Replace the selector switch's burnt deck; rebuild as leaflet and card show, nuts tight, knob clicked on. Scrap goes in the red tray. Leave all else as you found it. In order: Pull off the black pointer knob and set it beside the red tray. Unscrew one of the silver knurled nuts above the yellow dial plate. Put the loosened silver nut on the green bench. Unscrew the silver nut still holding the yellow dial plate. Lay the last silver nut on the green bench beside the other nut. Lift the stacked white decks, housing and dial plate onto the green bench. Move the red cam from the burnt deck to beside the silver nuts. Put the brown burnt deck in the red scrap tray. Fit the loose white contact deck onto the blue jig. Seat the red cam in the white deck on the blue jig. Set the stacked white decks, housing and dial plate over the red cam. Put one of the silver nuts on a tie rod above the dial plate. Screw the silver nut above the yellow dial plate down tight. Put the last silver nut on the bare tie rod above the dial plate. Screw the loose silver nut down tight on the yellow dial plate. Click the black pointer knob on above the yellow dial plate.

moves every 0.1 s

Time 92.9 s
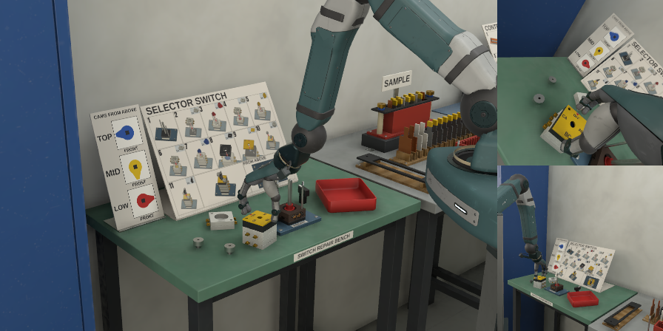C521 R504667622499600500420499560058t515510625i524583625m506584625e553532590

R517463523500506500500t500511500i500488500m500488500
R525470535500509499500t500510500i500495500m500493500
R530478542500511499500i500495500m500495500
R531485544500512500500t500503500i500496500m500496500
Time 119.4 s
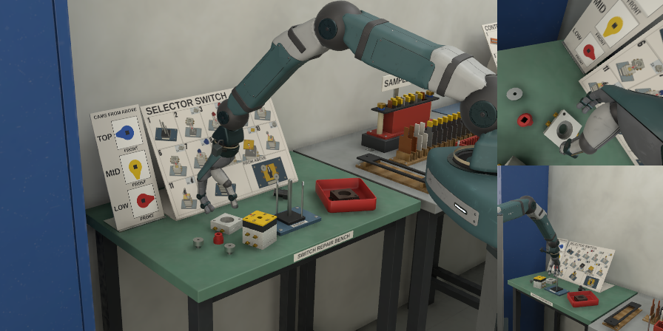C521 R481675643528594480425535556069t515505625i524589626m506589625e542558600

R509501495511501515500
R509501495510501515500
R508503495510502514500
R506504496509502513500
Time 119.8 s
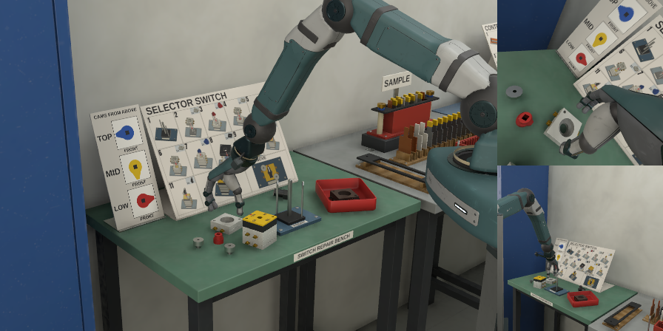C521 R484676641507600494422509561070t515504625i524589626m506590625e545549598

R504507497506501509500
R503508498504500505500
R501506499
R500502500501500501500
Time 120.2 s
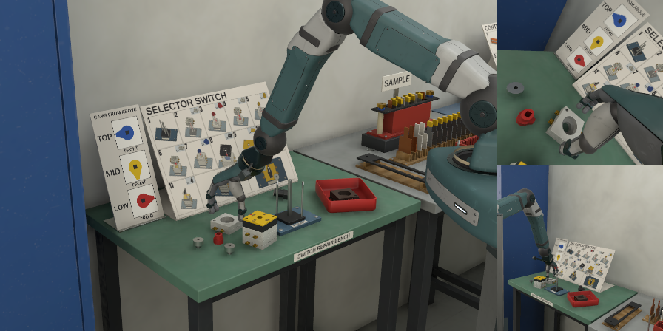C521 R485678641500600500421500562070t515504625i524589626m506590625e545550599

hold
hold
R501507499
R501512499
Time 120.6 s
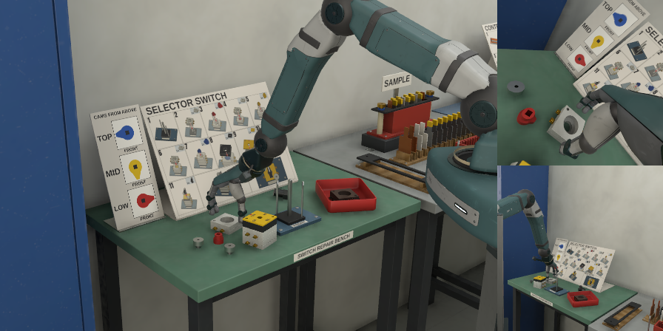C521 R485680641500600500422500562070t515504625i524589626m506590625e545550599

R500514499
R499511500
R500507500
hold
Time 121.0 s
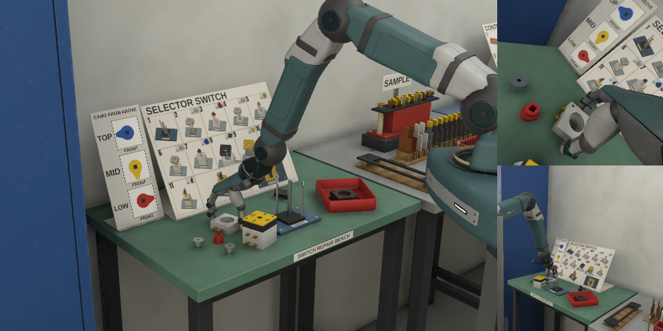C521 R485684641500600500421500562070t515504625i524589626m506590625e544554600

hold
hold
Rt500510500i500489500m500488500
hold
Rt500510500i500491500m500494500
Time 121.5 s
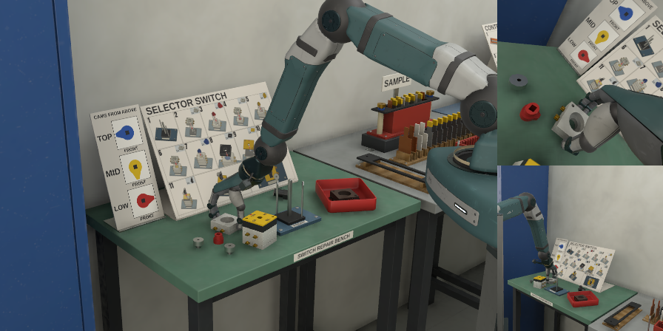C521 R485684641500600500421500562055t516511625i524581626m506581626e544554600

Rt500502500i500501500
Rt500508499i499500499m500498499
Rt500513498i499496499m500495498
R500498500
R500494500t500514498i500491499m500490498
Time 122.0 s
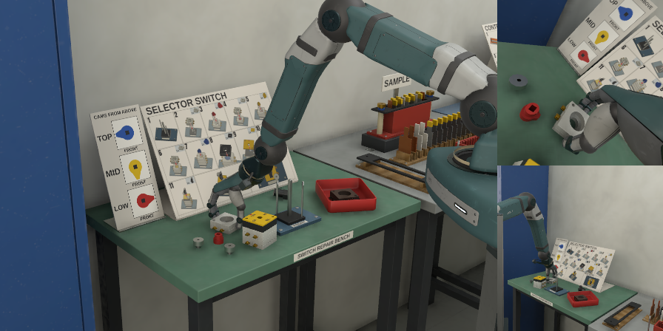C521 R485684641500600500421500562053t515513624i524582625m506582625e544554600

R500490500m500490499
R500487500
R500488500
hold
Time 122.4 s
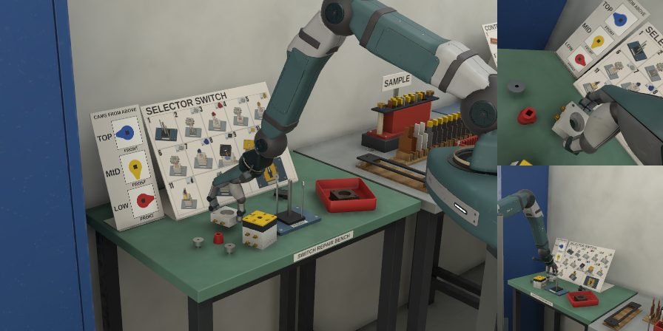C521 R485679641499600500422500562053t515512624i524580625m506580625e545550599

hold
hold
hold
R500491500
R501481500
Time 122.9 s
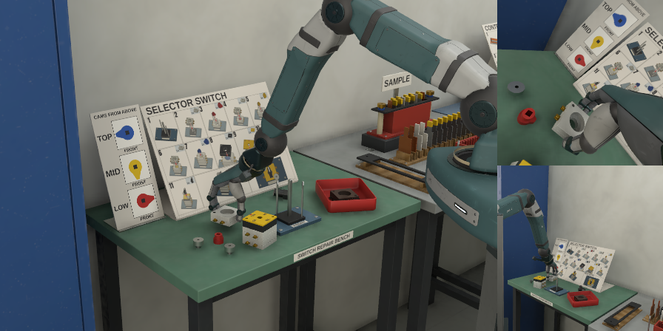C521 R485678641500600500422500562053t515512624i524580625m506580625e545549599

R505470501499501500500t501515499i499493500
R510462502499502500500
R521461505500503500500
R531465507500505500500
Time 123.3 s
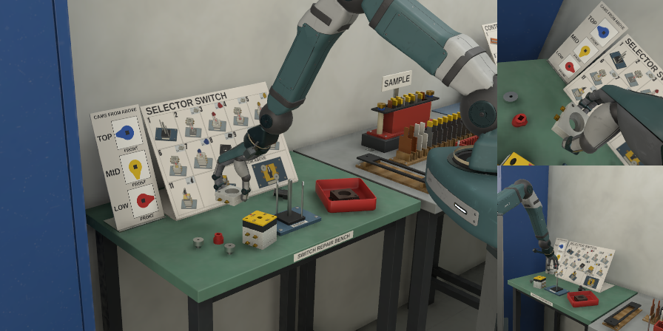C521 R490663642499600500423500564053t515512625i524580625m506580625e552537596

R539472508499507500500
R544478509499508499500
R546482510499508499500
R547485510500509500500
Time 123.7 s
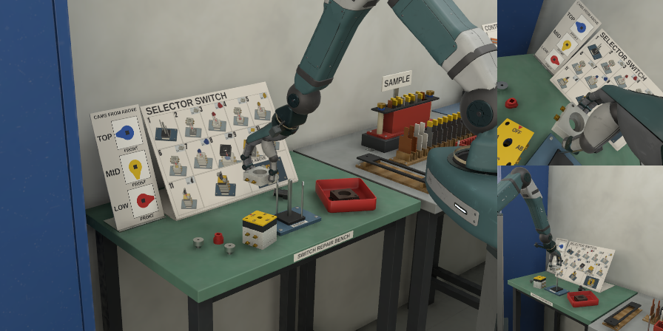C521 R507653645499600499431501572053t515512625i524580625m506580625e563526594

R545492510500509500500
R539499509499508499500
R525507507499505499500
R512512504
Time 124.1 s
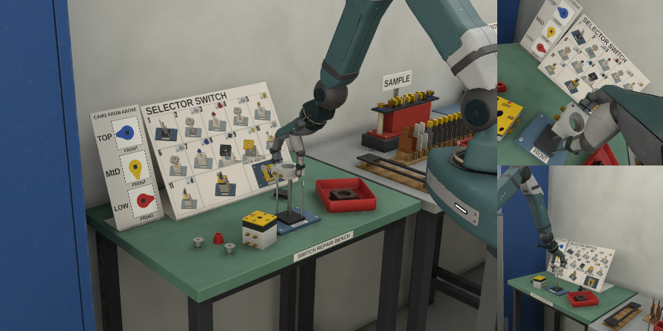C521 R523652648499600498439501579053t515512625i524580625m506580625e570522595

R504509501
hold
hold
hold
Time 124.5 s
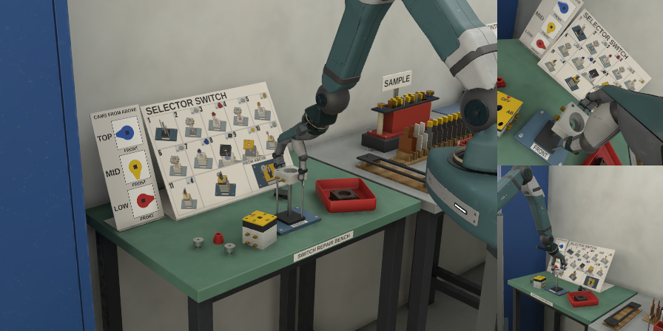C521 R524655648500600498439501579053t515512625i524580625m506580625e570523596

R500500501
R500502501
R500504500
R500505500
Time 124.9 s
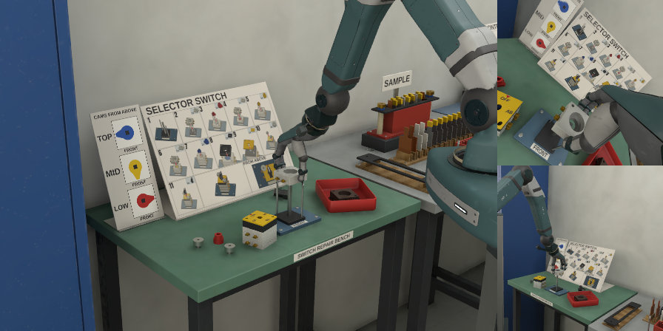C521 R524655648500600498439501579053t515512625i524580625m506580625e570524597

R500506500t502516498
R500505500
R500503500
hold
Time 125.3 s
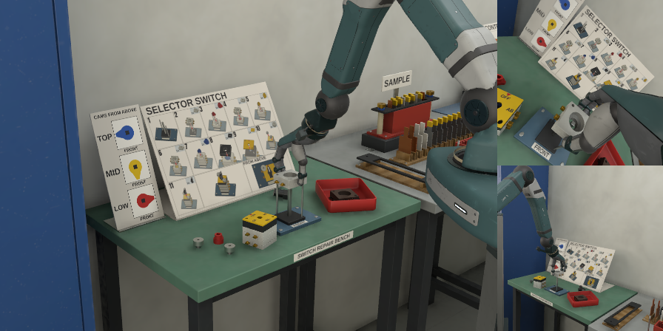C521 R524658648500600498439501579053t516512625i524580626m506580625e569525598

hold
hold
R500500500501499500500
hold
R500502500
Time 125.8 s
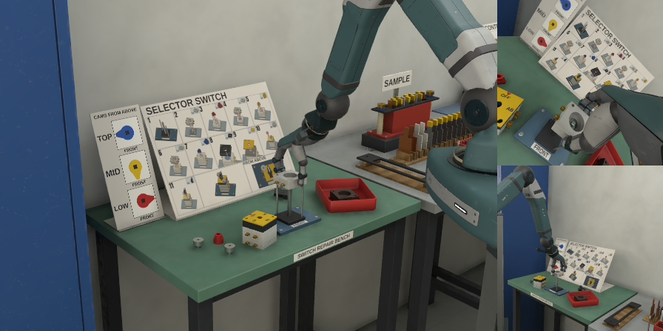C521 R524658648500600499439501579053t516512625i524580626m506580625e569526598

R500504500
R500505500500499500500
R500503500
hold
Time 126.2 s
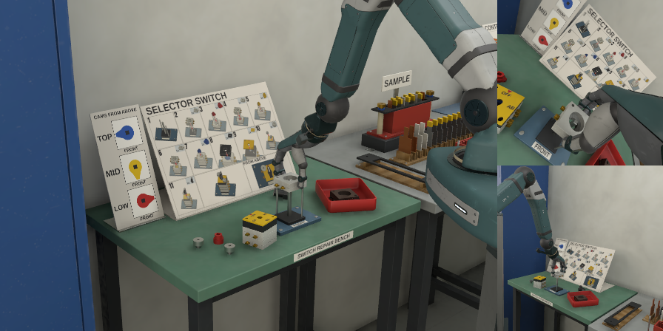C521 R524660648500600499438501579053t516512625i524580626m506580625e568527599

R500500500500500500500t500515498
hold
R500501500
R500504500
R500509500
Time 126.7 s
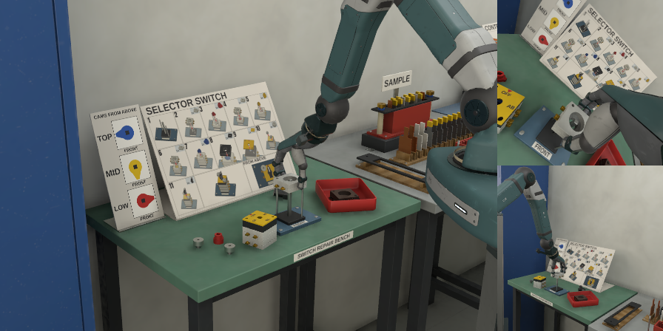C521 R524660648500600499438501579053t516512624i524580626m506580625e567527600

R500513500
R500515500
R500516500
R500516500
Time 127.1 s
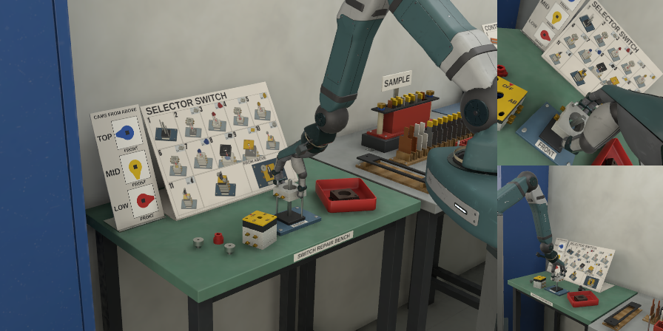C521 R524667648500600499438501579053t516512624i524580626m506580625e565532603

R500516500
R500515500
R500515500
R500515500
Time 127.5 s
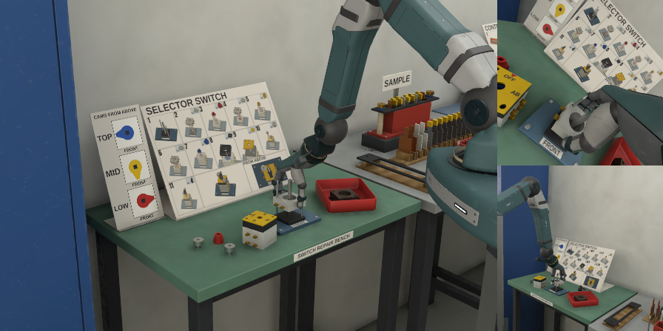C521 R524673648500600499438501579053t516512624i524580626m506580625e562537606

R500514500t499516498
R500512500
R500509500
R500507500t500511499i500496500m500495499
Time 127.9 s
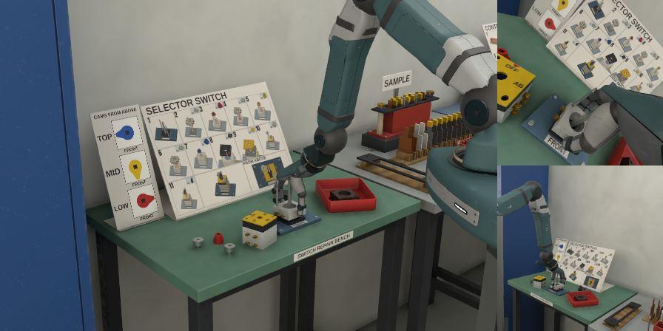C521 R524679648500600499438501579053t515512624i524580626m506580625e561542608

R500504500t500503500i500499500m500498500
Rt500499500i500501500m500501500
Rt500497500i500504500m500503500
Rt500495500i500506500m500506500
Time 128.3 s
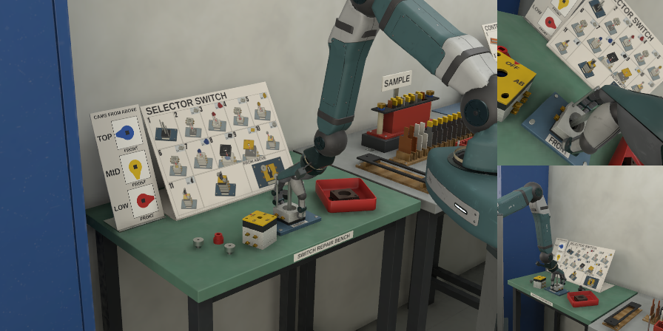C521 R524680648500600499438500579057t515509624i524582626m506582625e560542609

Rt500492500i500508500m500509500
Rt500495500m500506500
Rt500498500
Rt500501500
hold
